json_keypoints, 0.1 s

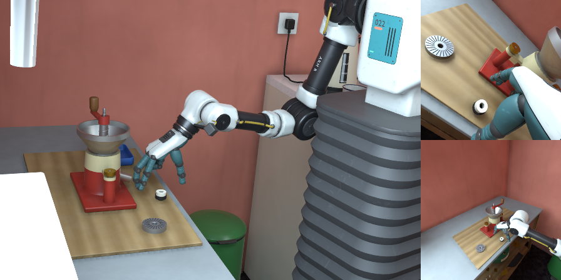R 466 -312 57, 0 -1 -100, 99 -16 0, 96, tips 15 -12 123, 24 106 124, 6 106 125, -10 40 66, -21 39 60. Base. Camera 1273 969 714, -56 -76 -33, -82 57 8
{"arm": {"points": [465.9, -311.2, 177.0, 408.6, -302.7, 56.9, 523.2, -321.1, 57.0], "thumb": [15.0, -12.2, 122.7], "index": [23.8, 105.6, 124.4], "middle": [5.9, 106.0, 125.3], "ring": [-9.8, 40.0, 66.2], "little": [-21.4, 38.6, 59.8]}, "base": [0.0, 0.0, 0.000]}

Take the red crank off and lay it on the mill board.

{"arm": {"points": [466.5, -311.4, 181.2, 409.2, -302.8, 61.2, 523.8, -321.3, 61.3], "thumb": [15.0, -9.3, 123.7], "index": [23.9, 104.1, 124.8], "middle": [6.0, 104.2, 125.3], "ring": [-9.8, 40.0, 65.9], "little": [-21.0, 39.1, 59.5]}, "base": [-0.1, -0.2, 0.000]}
